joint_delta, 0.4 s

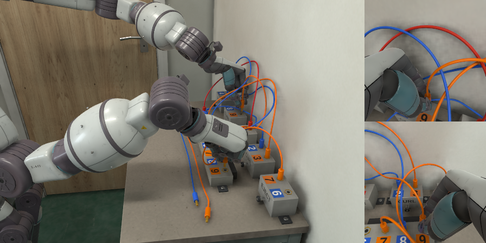R joints 38 13 19 97 23 -82 19, 760 -403 922, 16 42 -90, 90 -43 -4, 0, tips 20 44 153, 24 71 155, 9 56 78. L joints 94 12 -96 71 38 -62 119, 902 -126 942, 23 -40 -89, -84 -54 3, 0, tips 19 -45 154, 25 -72 156, 8 -56 79. Torso joints 525. Camera 537 -1015 1372, 16 87 -47, 98 -19 -2

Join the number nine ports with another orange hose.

R497501499501501503502500t501507498i501491498m500500500 L498499499499498501502500t503490497i501510497m500500501
